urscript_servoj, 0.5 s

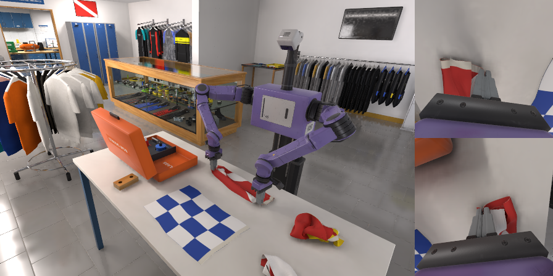R joints 98 53 48 118 -85 -66 2, 398 -218 30, 0 1 -100, -99 11 0, 4. L joints 103 31 44 103 -71 -58 -16, 456 151 31, 0 0 -100, 99 -14 0, 2. Torso joints 824. Base. Camera 1297 604 776, -65 -64 -41, -71 71 2
servoj([1.7127, 0.9198, 0.8423, 2.0570, -1.4897, -1.1532, 0.0267]) # right
rq_move(244) # right
servoj([1.7897, 0.5338, 0.7730, 1.7976, -1.2419, -1.0078, -0.2784]) # left
rq_move(248) # left
set_torso([0.824])
set_base([0.000, 0.000, 0.0000])

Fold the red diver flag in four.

servoj([1.8609, 0.9663, 0.8536, 2.1205, -1.3331, -1.2719, 0.0002]) # right
rq_move(255) # right
servoj([1.9634, 0.5944, 0.7749, 1.9303, -1.1292, -1.0964, -0.2237]) # left
rq_move(255) # left
set_base([0.000, 0.000, 0.0001])
